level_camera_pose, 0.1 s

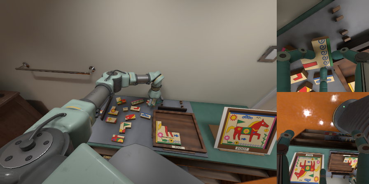R 452 321 -78, 0 100 0, -85 0 52, 142, tips 0 -82 147, 71 41 147, -71 41 147. L 114 598 521, 0 100 0, 100 0 -8, 41, tips 0 30 133, 25 -12 133, -25 -12 132. Base. Camera 1419, 0 68 74, 100 0 0
R613580231500600500415500552142t500500500i500500500m500500500 L528649380500600500600500492041t500500500i500500500m500500500 B500500500

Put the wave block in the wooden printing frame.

L530645378500600500599500487026t500497499i492503496m509503496
